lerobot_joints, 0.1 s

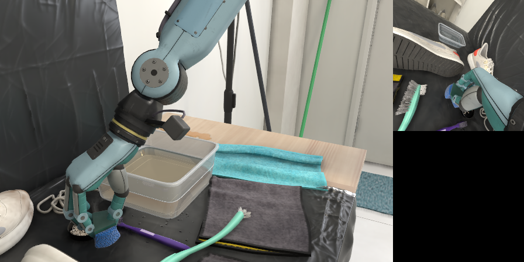R joints -35 50 13 92 28 4 -46, 722 472 71, 0 1 -100, 52 86 1, 9, tips 18 36 123, 21 60 125, 4 60 125, -13 57 122, -28 57 109. Torso joints 591. Camera 369 835 428, 43 -82 -39, -88 -47 0
{"j1.pos": -35.1, "j2.pos": 50.1, "j3.pos": 12.5, "j4.pos": 91.5, "j5.pos": 27.6, "j6.pos": 3.7, "j7.pos": -45.5, "grip.pos": 10, "thumb_x.pos": 17.9, "thumb_y.pos": 35.5, "thumb_z.pos": 122.8, "index_x.pos": 21.2, "index_y.pos": 59.7, "index_z.pos": 124.8, "middle_x.pos": 4.2, "middle_y.pos": 59.7, "middle_z.pos": 124.6, "ring_x.pos": -12.9, "ring_y.pos": 56.9, "ring_z.pos": 122.2, "little_x.pos": -27.6, "little_y.pos": 57.4, "little_z.pos": 109.2, "t1.pos": 590.6}

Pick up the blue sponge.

{"j1.pos": -38.9, "j2.pos": 42.5, "j3.pos": 5.6, "j4.pos": 94.3, "j5.pos": 33.0, "j6.pos": 8.2, "j7.pos": -44.6, "grip.pos": 0, "thumb_x.pos": 15.9, "thumb_y.pos": 43.5, "thumb_z.pos": 120.8, "index_x.pos": 20.2, "index_y.pos": 52.7, "index_z.pos": 122.8, "middle_x.pos": 4.1, "middle_y.pos": 55.7, "middle_z.pos": 123.6, "ring_x.pos": -12.7, "ring_y.pos": 54.3, "ring_z.pos": 121.8, "little_x.pos": -27.5, "little_y.pos": 56.2, "little_z.pos": 109.2, "t1.pos": 591.0}
